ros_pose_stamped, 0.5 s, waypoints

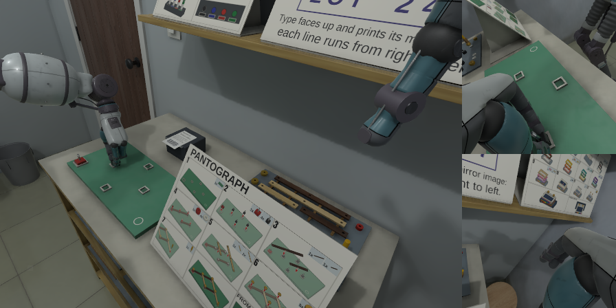R 590 -99 522, 0 -1 -100, 87 -50 0, 119, tips 21 -14 152, 30 130 154, 6 130 155. L 416 686 42, -14 8 -99, -20 97 11, 5, tips 21 -39 153, 24 -73 155, 9 -56 78. Base. Camera 334 -136 609, 48 66 -58, 83 -56 6
right_pose: {position: {x: 0.5896, y: -0.0985, z: 0.5220}, orientation: {x: 0.866, y: 0.500, z: -0.003, w: 0.003}}
right_gripper: {position: 0.1190}
right_thumb: {thumb_x: 0.0213, thumb_y: -0.0136, thumb_z: 0.1519}
right_index: {index_x: 0.0299, index_y: 0.1296, index_z: 0.1536}
right_middle: {middle_x: 0.0058, middle_y: 0.1303, middle_z: 0.1545}
left_pose: {position: {x: 0.4163, y: 0.6865, z: 0.0424}, orientation: {x: 0.105, y: -0.991, z: -0.049, w: 0.066}}
left_gripper: {position: 0.0047}
left_thumb: {thumb_x: 0.0214, thumb_y: -0.0393, thumb_z: 0.1531}
left_index: {index_x: 0.0240, index_y: -0.0728, index_z: 0.1550}
left_middle: {middle_x: 0.0088, middle_y: -0.0560, middle_z: 0.0784}
base: {forward: 0.0000, left: 0.0000, turn_left: 0.000}

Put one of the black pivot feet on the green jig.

right_pose: {position: {x: 0.5903, y: -0.0988, z: 0.5216}, orientation: {x: 0.866, y: 0.500, z: -0.003, w: 0.002}}
right_thumb: {thumb_x: 0.0212, thumb_y: -0.0135, thumb_z: 0.1519}
left_pose: {position: {x: 0.4153, y: 0.6879, z: 0.0392}, orientation: {x: 0.105, y: -0.995, z: -0.001, w: 0.000}}
left_gripper: {position: 0.0000}
left_thumb: {thumb_x: 0.0237, thumb_y: -0.0491, thumb_z: 0.1508}
left_index: {index_x: 0.0253, index_y: -0.0631, index_z: 0.1521}
left_middle: {middle_x: 0.0088, middle_y: -0.0560, middle_z: 0.0782}
base: {forward: 0.0001, left: -0.0001, turn_left: 0.000}
